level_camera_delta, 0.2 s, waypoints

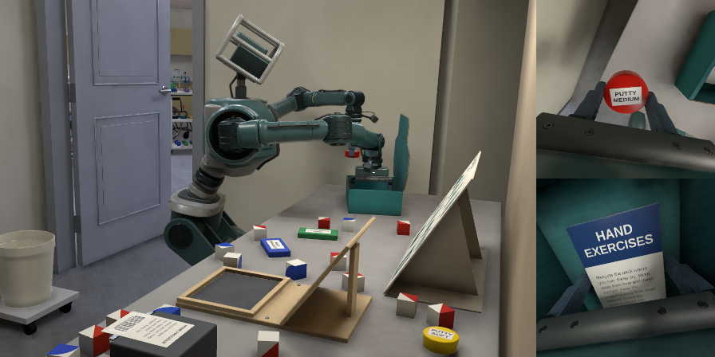R 367 442 1868, 1 100 0, -99 1 12, 110. L 336 312 2147, 0 100 0, -11 0 -99, 59. Base. Camera 1218, 1 19 98, 100 -3 0

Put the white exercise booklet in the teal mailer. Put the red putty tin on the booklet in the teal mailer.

R500493499500500500500 L500500500500500500494 B500500500
